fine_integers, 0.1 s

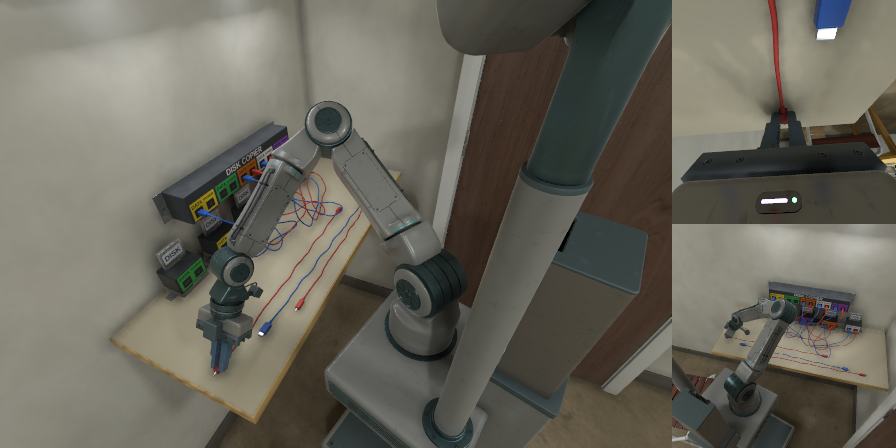R 353 348 15, -13 49 -86, -97 -26 0, 11. Base. Camera -93 442 676, 52 -58 -62, -77 -64 -4
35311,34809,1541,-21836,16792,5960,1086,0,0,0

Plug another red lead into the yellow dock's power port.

35429,34657,2229,-21772,16885,5858,0,-4,0,-2
